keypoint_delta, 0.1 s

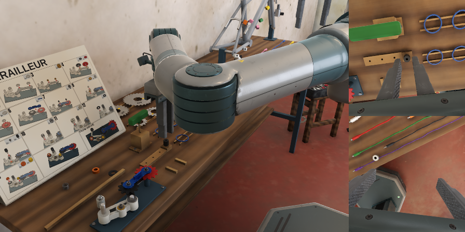R 606 314 1490, 0 100 0, 93 0 37, 128. L -24 479 826, 0 100 0, 56 0 83, 23. Base. Camera 1323, 0 46 89, 100 0 0

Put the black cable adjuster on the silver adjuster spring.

R500500500 L500504500499500501499500501 B500500500
